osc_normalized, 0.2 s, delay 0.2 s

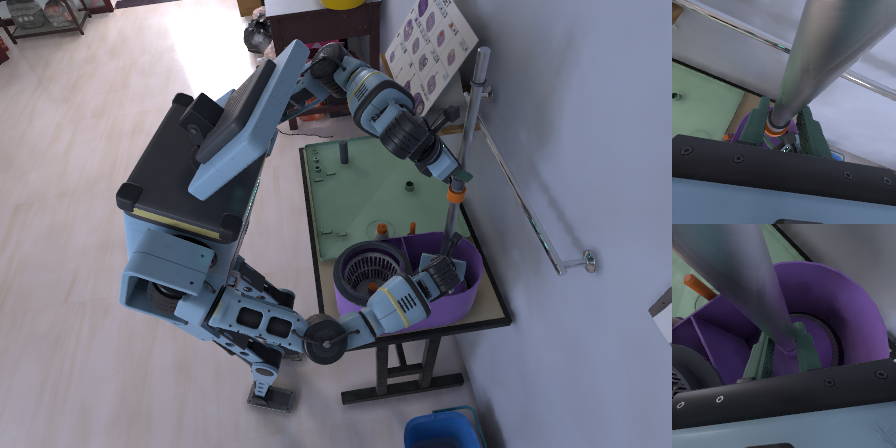R 627 53 907, 10 70 -70, 99 -15 0, 24. L 629 60 1243, 62 32 -72, 46 -89 0, 33. Base. Camera 511 -683 1959, -15 62 -77, 99 14 -7

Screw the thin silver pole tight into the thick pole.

[0.000, 0.000, 0.000, 0.000, 0.000, 0.000, 0.99, -0.003, -0.003, 0.004, 0.009, -0.010, 0.111, 0.40, 0.000, 0.000, 0.000]
